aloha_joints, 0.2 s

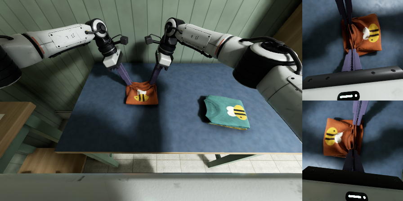R joints 84 5 -90 41 -74 80 -57, 579 -6 40, -13 32 -94, 99 3 -13, 5. L joints 87 23 -97 56 -67 77 -58, 575 115 40, -11 -33 -94, -99 -3 13, 3. Torso joints 320. Base. Head 0 54. Camera 143 0 479, 58 0 -81, 0 -100 0
[1.518, 0.402, -1.696, 0.972, -1.175, 1.344, -1.014, 0.02, 1.461, 0.085, -1.569, 0.708, -1.288, 1.403, -0.996, 0.04, 0.320, 0.000, 0.000, 0.000, -0.002, 0.950]

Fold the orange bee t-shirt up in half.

[1.515, 0.399, -1.696, 0.965, -1.176, 1.345, -1.017, 0.00, 1.461, 0.079, -1.570, 0.698, -1.289, 1.405, -1.000, 0.05, 0.320, 0.000, 0.000, 0.000, -0.001, 0.950]
